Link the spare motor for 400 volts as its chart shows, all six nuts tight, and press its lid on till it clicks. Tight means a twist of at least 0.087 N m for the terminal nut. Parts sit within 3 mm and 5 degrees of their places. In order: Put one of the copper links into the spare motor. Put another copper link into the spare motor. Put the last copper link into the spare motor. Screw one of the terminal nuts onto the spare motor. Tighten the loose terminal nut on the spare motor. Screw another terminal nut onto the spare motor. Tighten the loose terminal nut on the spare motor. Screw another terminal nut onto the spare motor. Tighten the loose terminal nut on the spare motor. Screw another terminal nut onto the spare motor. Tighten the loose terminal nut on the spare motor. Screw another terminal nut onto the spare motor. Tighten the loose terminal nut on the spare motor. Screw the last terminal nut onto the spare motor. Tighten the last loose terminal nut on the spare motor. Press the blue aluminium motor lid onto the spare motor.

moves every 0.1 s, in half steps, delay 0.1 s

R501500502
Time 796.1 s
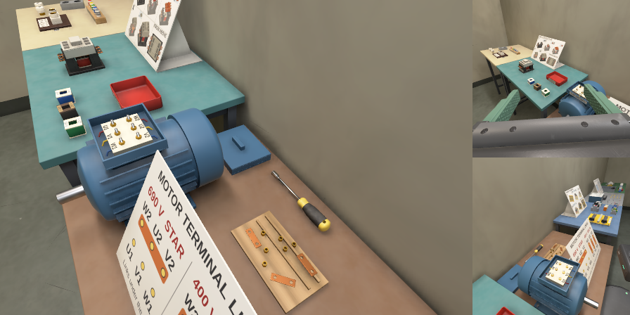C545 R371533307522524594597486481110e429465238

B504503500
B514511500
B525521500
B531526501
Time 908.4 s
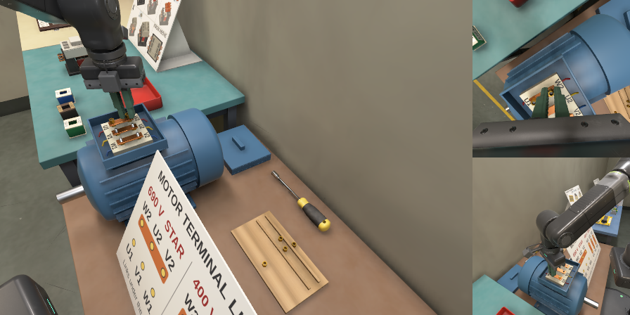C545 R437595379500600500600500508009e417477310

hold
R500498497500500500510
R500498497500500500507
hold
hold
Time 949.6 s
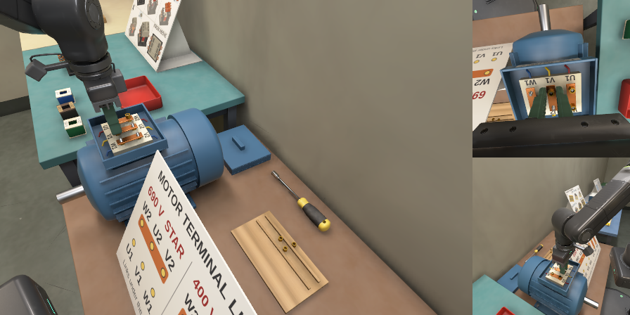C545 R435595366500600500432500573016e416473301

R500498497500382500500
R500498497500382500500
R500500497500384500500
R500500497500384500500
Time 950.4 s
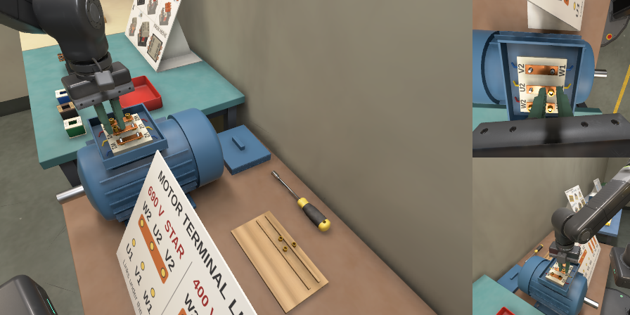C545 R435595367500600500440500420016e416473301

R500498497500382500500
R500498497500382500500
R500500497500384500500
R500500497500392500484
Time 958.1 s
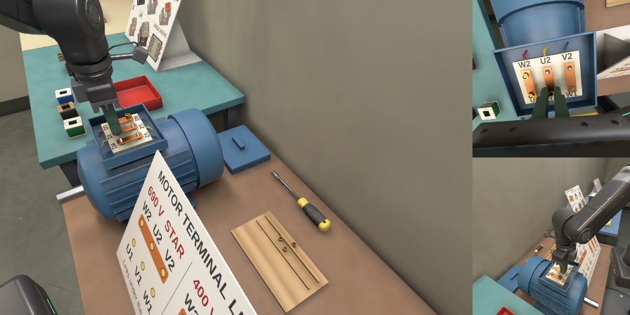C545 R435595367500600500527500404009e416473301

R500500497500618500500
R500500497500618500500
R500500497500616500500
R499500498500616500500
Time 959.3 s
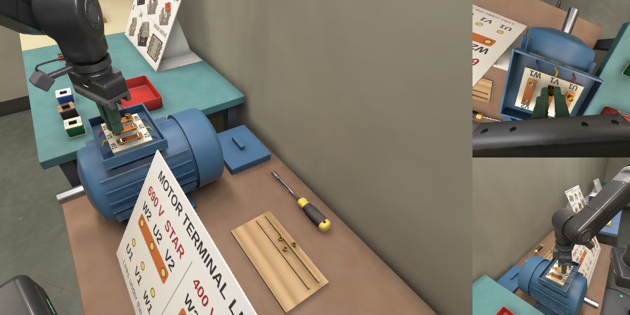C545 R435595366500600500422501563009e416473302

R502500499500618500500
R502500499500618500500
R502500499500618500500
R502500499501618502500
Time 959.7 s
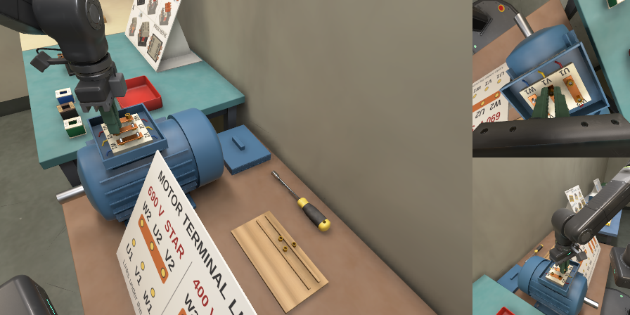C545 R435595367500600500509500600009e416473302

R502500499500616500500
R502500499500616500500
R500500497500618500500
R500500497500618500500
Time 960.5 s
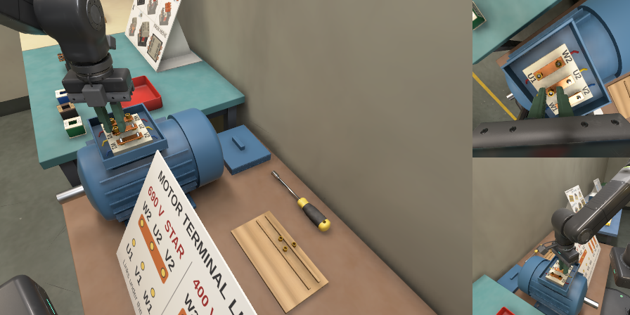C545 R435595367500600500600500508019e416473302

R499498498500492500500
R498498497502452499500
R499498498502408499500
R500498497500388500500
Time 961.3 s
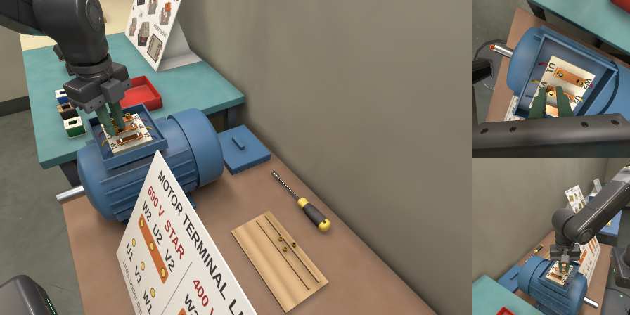C545 R435595367500600500527500596016e416473302

R500498497500384500500
R502500499500382500500
R500500500500382500500
R500498497500384500500
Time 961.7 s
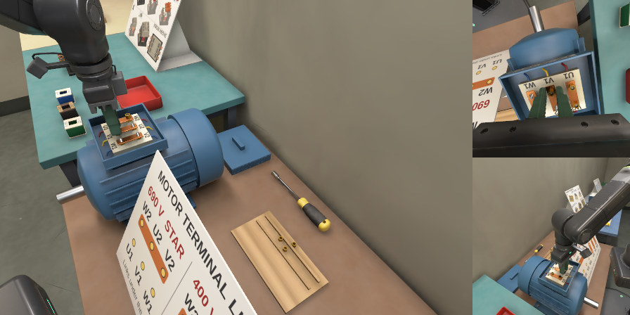C545 R435595367500600500443500582016e416473302

R500498497500384500500
R500498497500384500500
R500500497500382500500
R500498497502382499500
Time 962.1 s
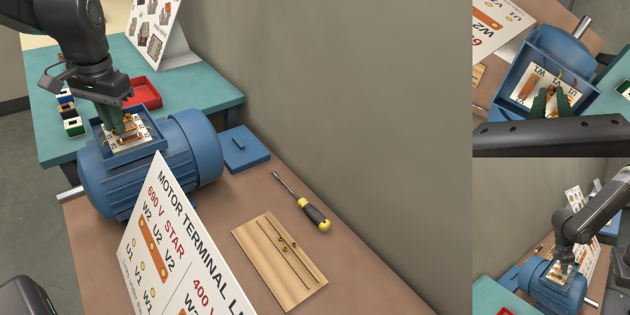C545 R435595366500600500400500510016e416473302

R502498499502384499500
R499498498500384500500
R500500497500382500500
R500500497500382500500
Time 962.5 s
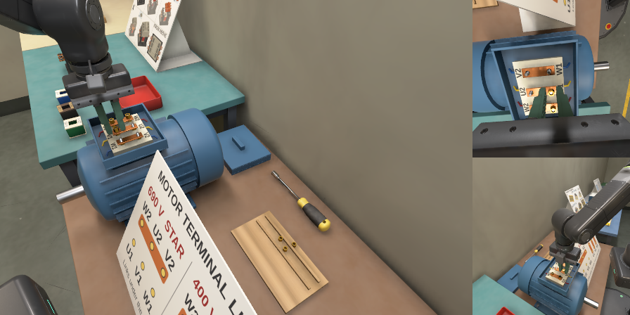C545 R435595367500600500429500430016e416473302

R502498499500384500500
R500498500500384500500
R500500497502382499500
R500500497502382499500
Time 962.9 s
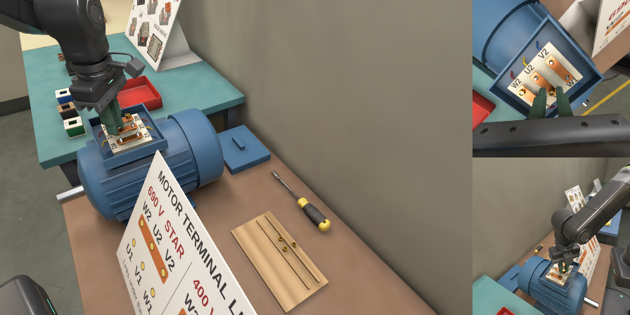C545 R435595367500600500508500400016e416473302

R500498497500392500484
R500498497500432500500
hold
R500498497500496500500
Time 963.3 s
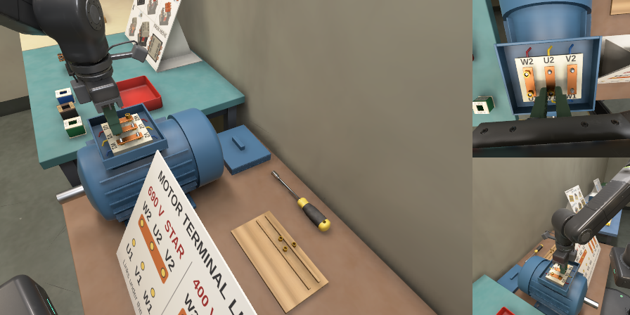C545 R435595367500600500556500417009e416473302

hold
hold
R500498497500546500500
R500498497500592500500
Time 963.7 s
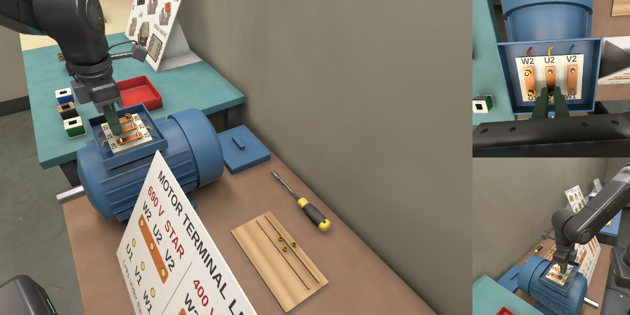C545 R435595367500600500546500411009e416473302

R500498497500610500500
R500498497500612500500
R500498497500612500500
R500498497500610500500
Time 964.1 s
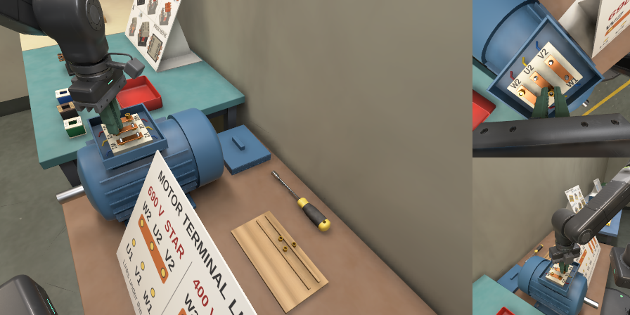C545 R435595367500600500465500406009e416473302

R500498497500610500500
R500498497500612500500
R500498497500612500500
R500498497500612500500
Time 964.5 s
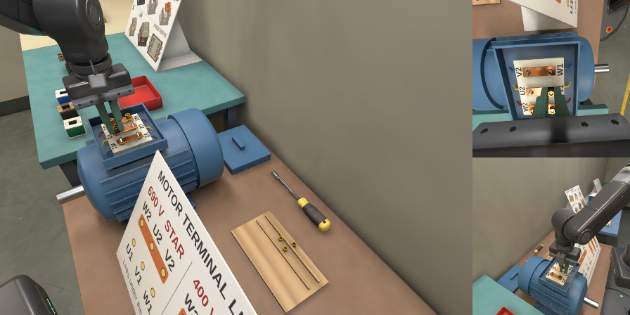C545 R435595366500600500407500462009e416473302

R500498497500612500500
R500498497500610500500
R502498499500610500500
R502498499500612500500
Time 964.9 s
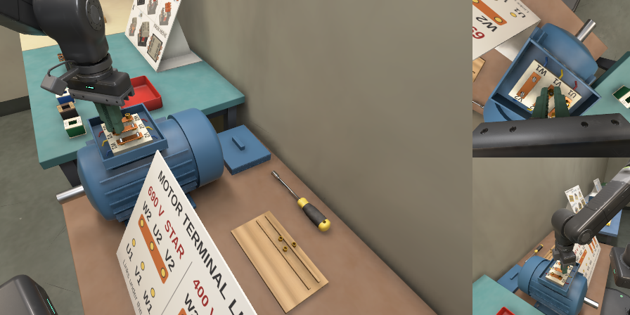C545 R435595366500600499410500543009e416473302

R502498499501612502500
R502498499503612500500
R502498499502612499500
R500498497500610500500
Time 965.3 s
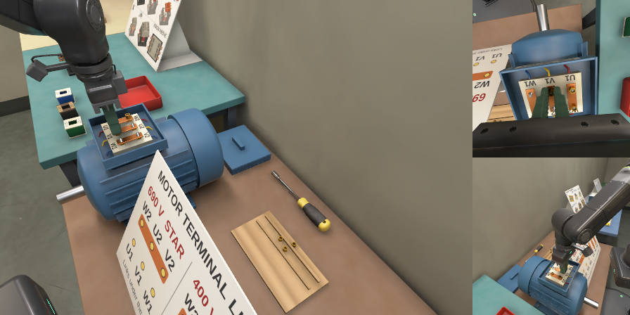C545 R435595367500600500471500596009e416473302

R500498497500610500500
R500498497500612500500
R500498497500612500500
R500498497500608500500
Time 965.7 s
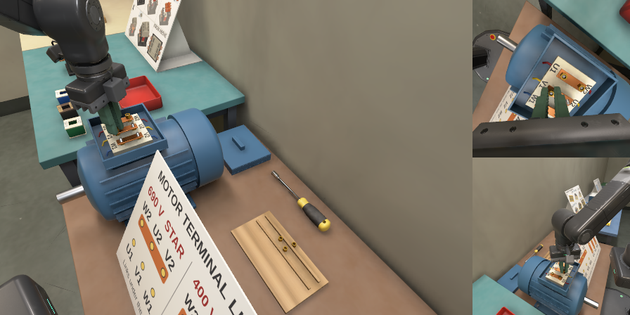C545 R435595367500600500551500586009e416473302

R500498497500594500500
R500498497500580500500
R500498497500566500500
R500498497500556500500
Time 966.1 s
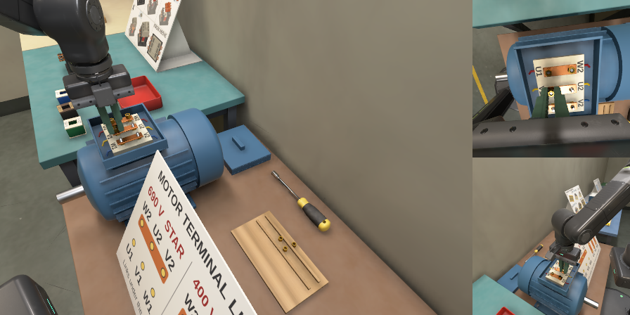C545 R435595367500600500591500541009e416473302

R500498497500548500500
R500498497500538500500
R502498499500522500500
hold
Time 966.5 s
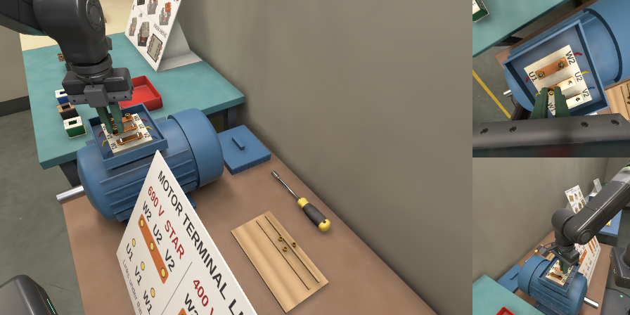C545 R435595366500600499599500516010e416473302

hold
R502498499502502499510
R502498499502502499506
hold
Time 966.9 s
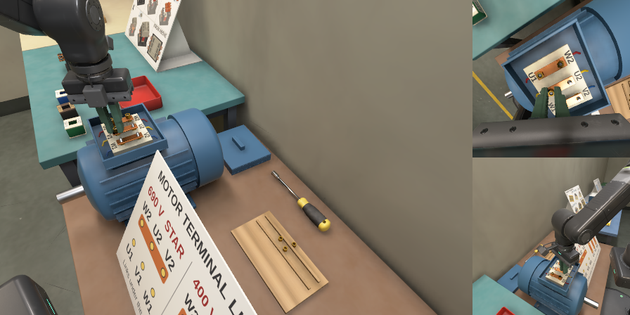C545 R435595367500600500599500514016e416473302

hold
hold
hold
R500496497
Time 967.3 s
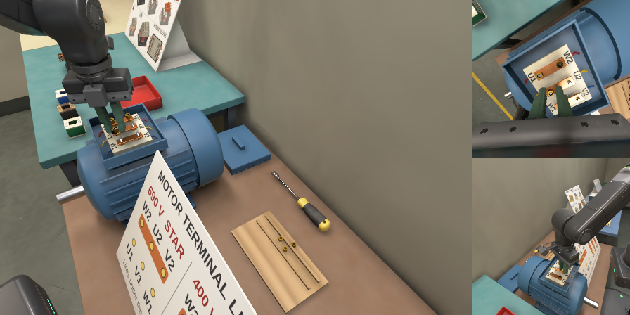C545 R435595367500600500599500514016e416473302

R505482496
R516466495501498502500
R545452490501488502500
R574444485500474500503
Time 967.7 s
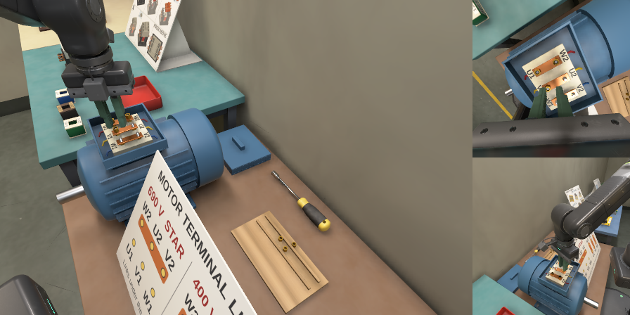C545 R439589366500600500598500518016e417471297

R600456478500460500500
R615476471499450498500
R621502466499438498500
R618522463500428500500
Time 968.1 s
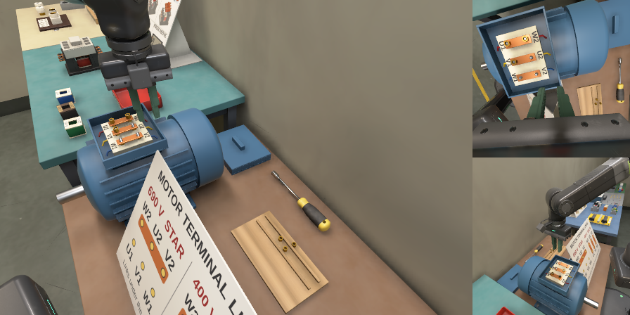C545 R463583361500600500585500552019e426471295

R614540461500422500500
R609550460500416497500
R599560461500412497500
R592564461500410497500
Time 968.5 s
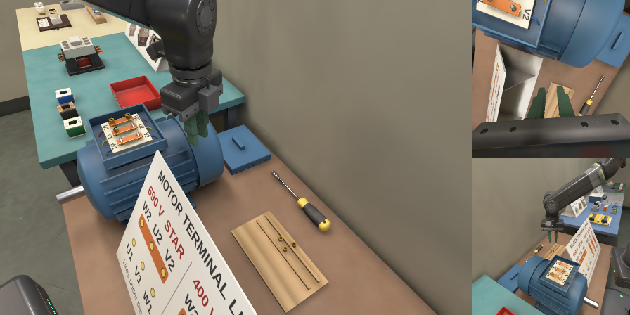C545 R486594353499600500540500592019e438475300

R587570465500410497500
R582574466499410498500
R580578465499410498500
R578582467502410499500
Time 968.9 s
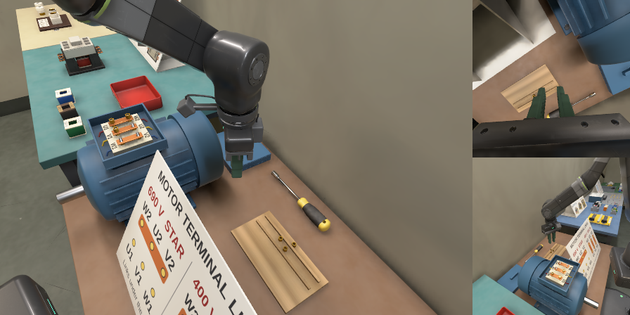C545 R504609346499600500474500597019e453484307

R575588466502412499500
R574594468500416497500
R568600470499422498500
R560602473499432498500
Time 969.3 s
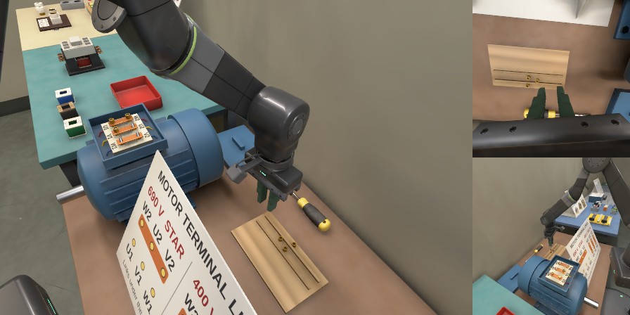C545 R521630339499600500423499564019e471498313

R544592481500448497500
R527574486500464497500
R512552493502482499500
R505534496500494500500
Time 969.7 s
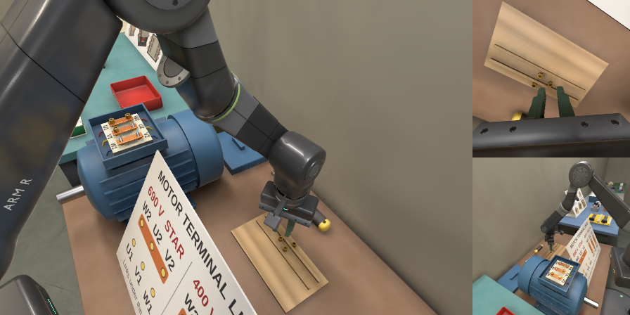C545 R528647336499600500408499539019e481510316

R502518499
R499510498
hold
R497500500
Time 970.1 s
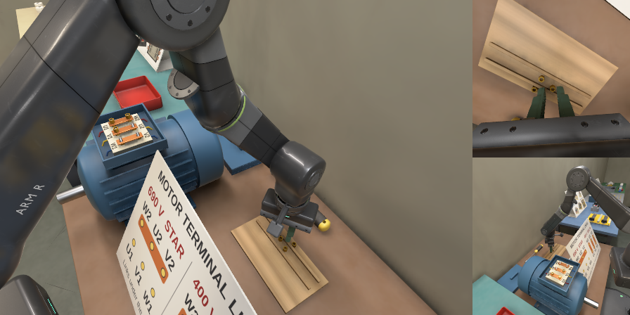C545 R528650336500600500408500539019e482513317

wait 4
R497498500
R496498501
hold
hold
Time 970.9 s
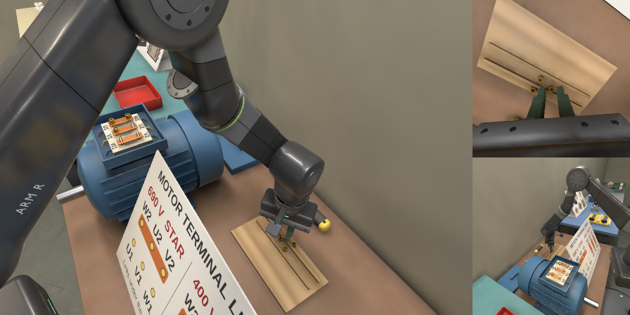C545 R528650336500600500408500539019e482512317

hold
R500508500502506499500
R497518500502512499481
R497514500
hold
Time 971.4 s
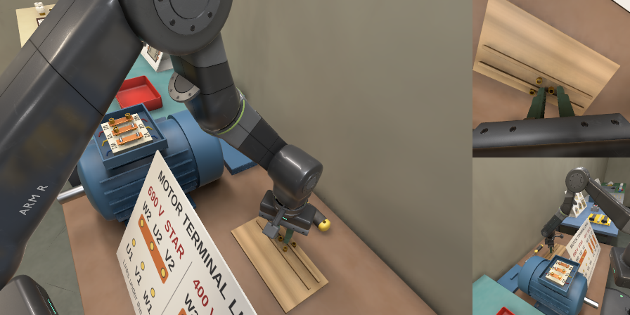C545 R528652336500600500410500544019e483514318

hold
hold
hold
R499496498
R499486498
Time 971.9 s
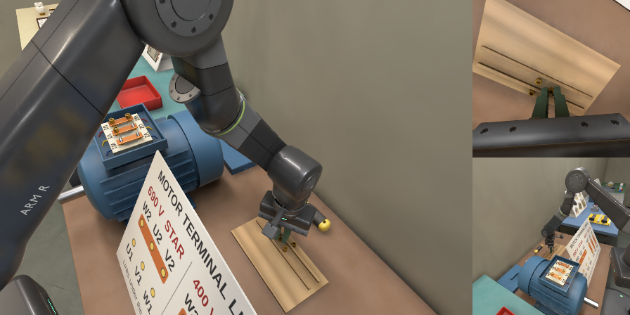C545 R528652336500600500410500544009e483514318

R499476498
R499476498
R500480500
hold
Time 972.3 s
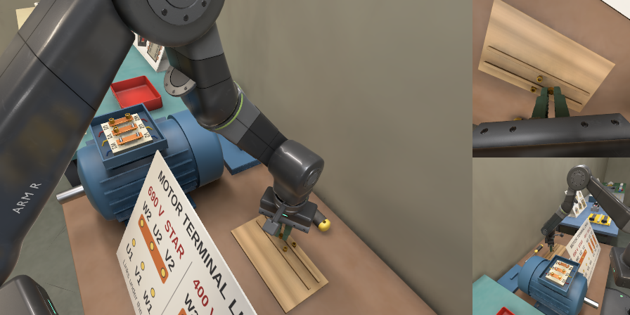C545 R528648336500600500410500544009e481511317

hold
R497498500
hold
R497496500
R491480502500496500500
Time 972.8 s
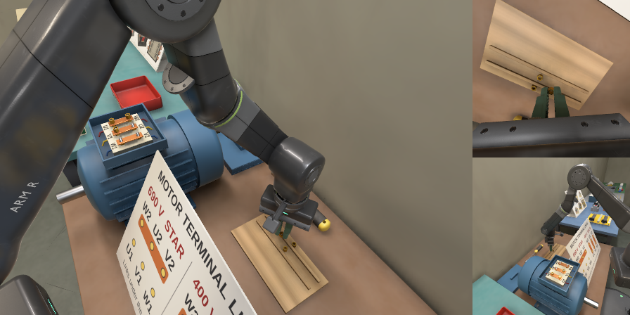C545 R528647336500600500410500544009e481510317

R482456509500490500500
R464428518500468500500
R447410526500446500500
R436402532500430500500
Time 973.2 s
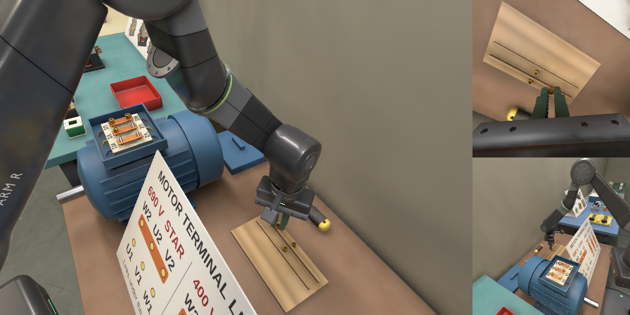C545 R522636339500600500404500528009e472500314

R433404535500420500500
R433410535498414501500
R435416533498412501500
R435424531500412500500
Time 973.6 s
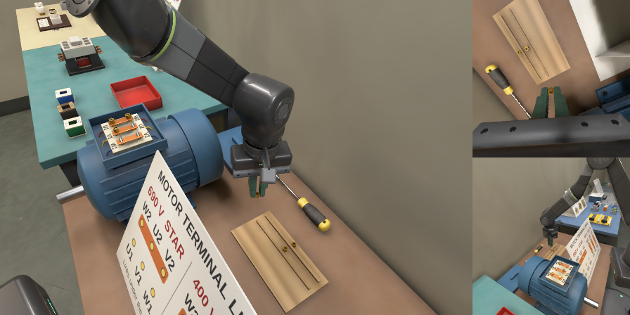C545 R508616347500600500405500468009e456487310

R437428529500414500500
R437430529500414500500
R437432529500412500500
R435436528500412500500
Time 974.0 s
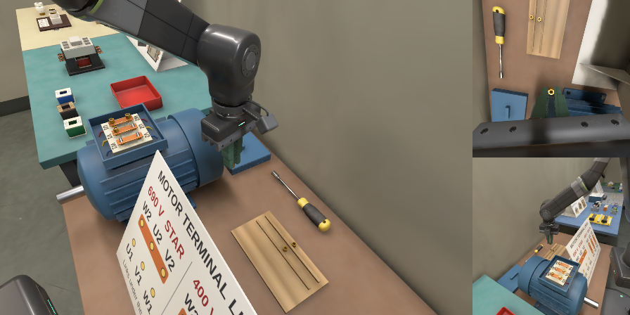C545 R494601353501600500444500417009e443479305

R434440526498412501500
R431442529500412503500
R429444530501412502500
R424450529500412500500
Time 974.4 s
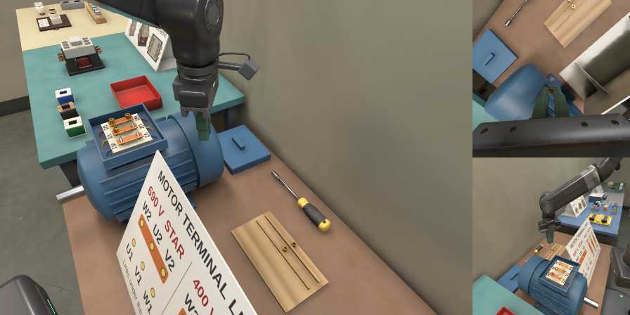C545 R480588360500600500507500400009e433474300

R417454530500414500500
R409464530501414502500
R404478530501414502500
R401504527500416500500
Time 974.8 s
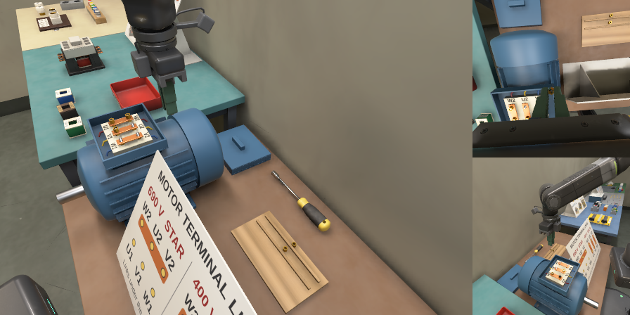C545 R462579366500600500566500425009e424471296

R405526524500424500500
R427542517500446503500
R455544510501468502500
R480536503501484502500
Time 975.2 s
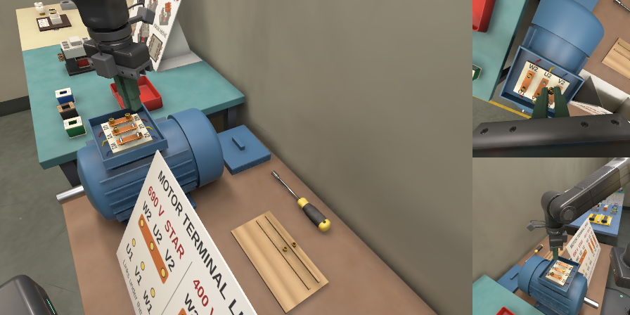C545 R444585371500600499594500465009e419473301

R494522499
R500510500
hold
hold
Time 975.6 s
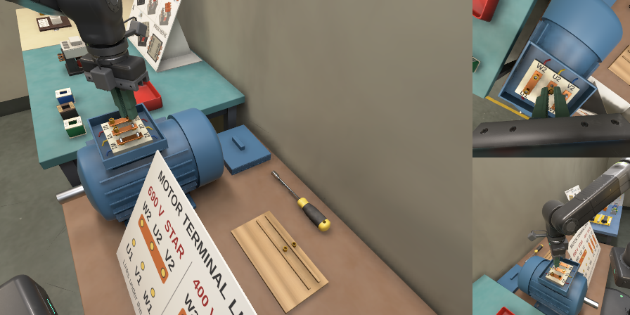C545 R442590372500600500595500469009e419473303

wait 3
R502498496
hold
R502500496
hold
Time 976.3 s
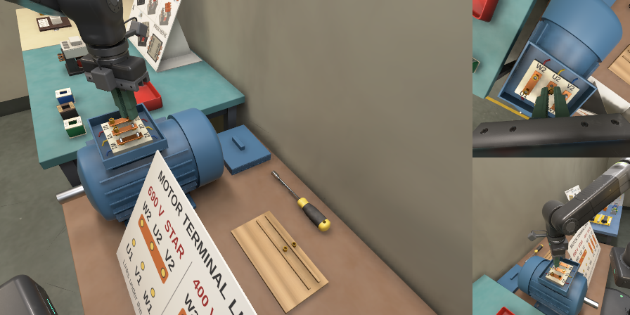C545 R442590371500600500595500469009e419473303

hold
R500502497
R500508497500502500500
R500510497
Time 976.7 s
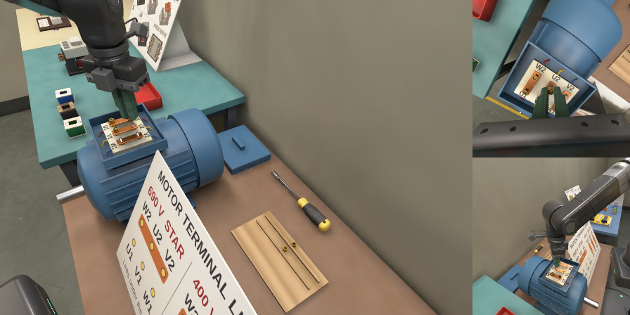C545 R442590371500600500595500469009e419474303

R500508497
R500508497
R499508498500508500500
R499504498500546500500
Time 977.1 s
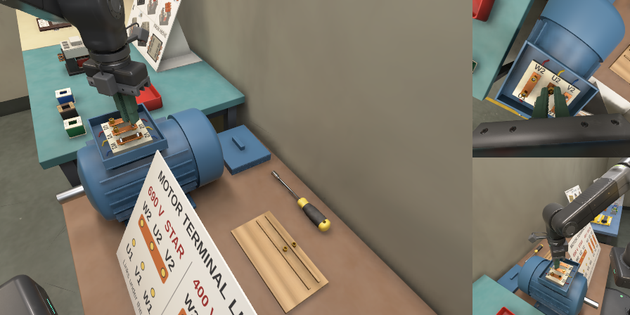C545 R442593371500600500594500467009e419474304

R500500497500588500500
R502500499500608500500
R502500499500612500500
R502500499500612500500
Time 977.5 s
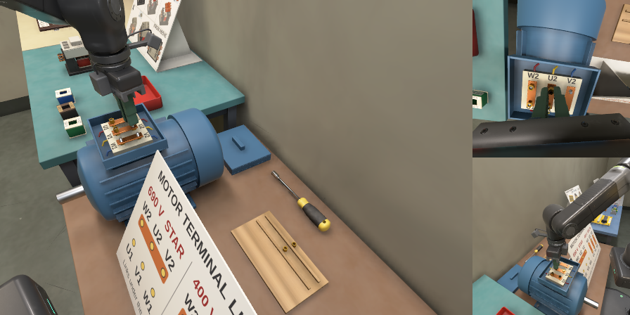C545 R442593371500600500556500417009e419474304

R502500499500612500500
R502500499500612500500
R502500499500612500500
R502500499500612500500
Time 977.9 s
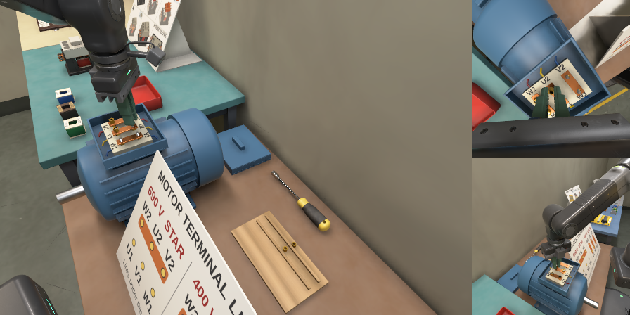C545 R442593371500600500476500403009e419474305

R502500499500612500500
R500500497500612500500
R500500497500614500500
R500500497500614500500
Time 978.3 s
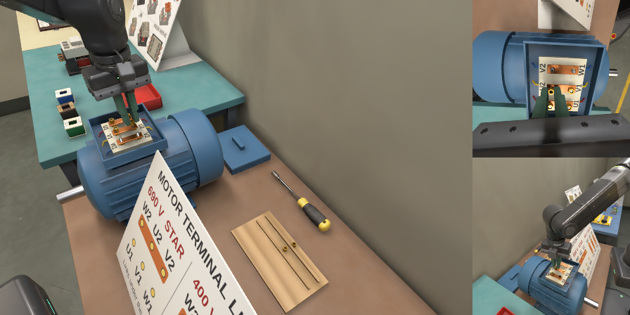C545 R442593371500600500412500453009e419474304

R500500497500612500500
R500500497500612500500
R500500497500612500500
R500500497500612500500
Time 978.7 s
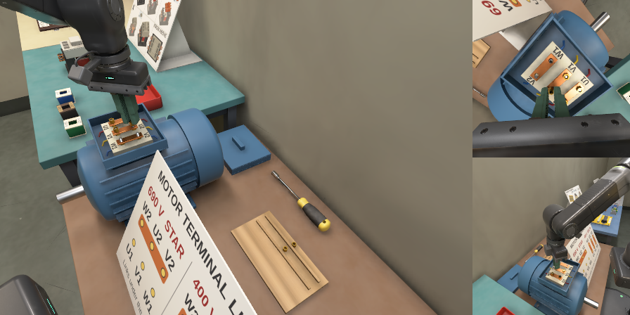C545 R442593371500600500403500524009e419474304

R500500497501612502500
R500500497501612502500
R500500497501612502500
R500500497500612500500
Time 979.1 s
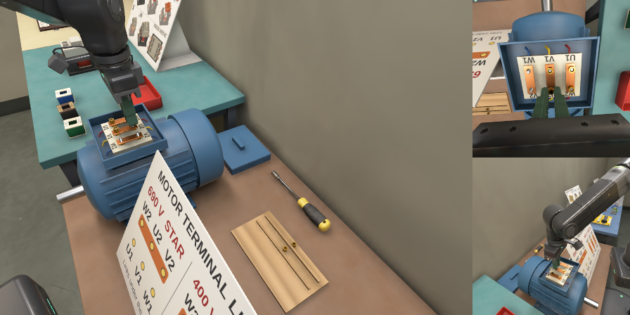C545 R442593371500600500462500593009e419474304

R500500497500614500500
R500500497501614502500
R500500497501612502500
R500500497500612500500
